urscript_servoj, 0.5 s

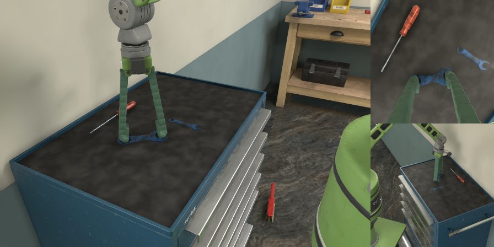R joints -44 46 92 0 41 50, 509 428 22, 0 0 -100, -9 -100 0, 78. Torso joints 114. Camera -190 524 465, 82 -25 -51, -30 -95 -1
servoj([-0.7734, 0.8009, 1.6120, -0.0009, 0.7240, 0.8666])
rq_move(114)
set_torso([0.114])

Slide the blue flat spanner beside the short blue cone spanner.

servoj([-0.6819, 0.7270, 1.7937, 0.0009, 0.6190, 1.3002])
rq_move(113)
